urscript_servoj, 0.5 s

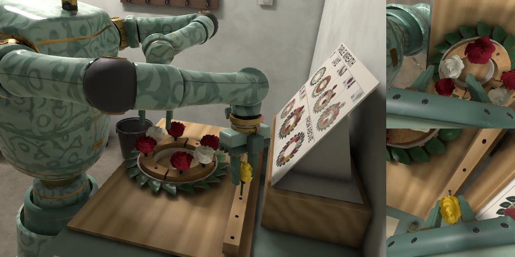R joints 110 20 -105 74 -116 97 -111, 615 -127 104, 9 -8 -99, 70 71 0, 35. L joints 112 25 -97 134 117 -90 46, 331 40 122, 0 -12 -99, 100 1 0, 70. Torso joints 230. Base. Camera 647 -760 523, -22 87 -44, 96 26 5
servoj([1.9185, 0.3411, -1.8296, 1.2956, -2.0320, 1.6870, -1.9327]) # right
rq_move(175) # right
servoj([1.9481, 0.4312, -1.6991, 2.3371, 2.0446, -1.5649, 0.7991]) # left
rq_move(92) # left
set_torso([0.230])
set_base([0.000, 0.000, 0.0000])

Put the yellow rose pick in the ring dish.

servoj([2.0719, 0.4374, -1.7917, 1.6431, -2.0077, 1.8070, -1.7573]) # right
rq_move(187) # right
servoj([2.0265, 0.6609, -1.6848, 2.2157, 2.1990, -1.6319, 0.6654]) # left
set_base([0.000, 0.000, 0.0001])
